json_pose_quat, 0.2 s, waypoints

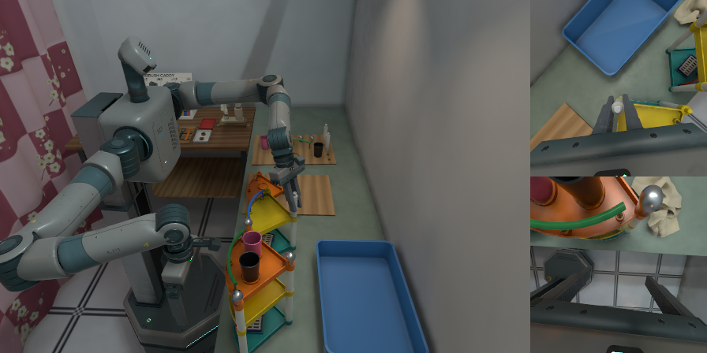R 384 -580 256, 0 0 -100, 0 -100 0, 128. L 629 -152 223, 25 -17 -95, -58 -82 0, 20. Base. Camera 668 -1091 1031, -12 80 -59, 99 14 -2
{"right": {"position": [0.384, -0.580, 0.256], "rotation": [0.000, -1.000, 0.000, 0.001], "gripper": 0.128}, "left": {"position": [0.629, -0.152, 0.223], "rotation": [0.045, 0.942, -0.299, 0.146], "gripper": 0.020}, "base": [0.000, 0.000, 0.000]}

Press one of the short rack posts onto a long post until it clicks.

{"right": {"position": [0.383, -0.580, 0.256]}, "left": {"position": [0.630, -0.152, 0.205], "gripper": 0.000}}
